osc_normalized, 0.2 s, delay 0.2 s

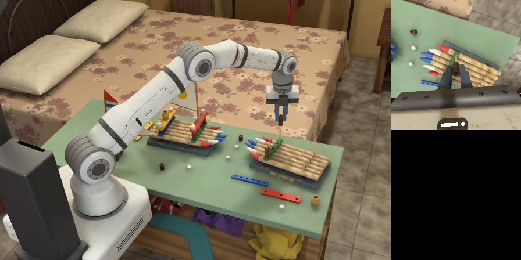R 693 -328 168, 1 0 -100, 44 -90 0, 15. Camera -648 -779 1154, 69 42 -59, 48 -87 -6

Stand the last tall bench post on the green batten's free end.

[0.000, -0.001, -0.042, 0.000, 0.000, 0.000, 1.00]
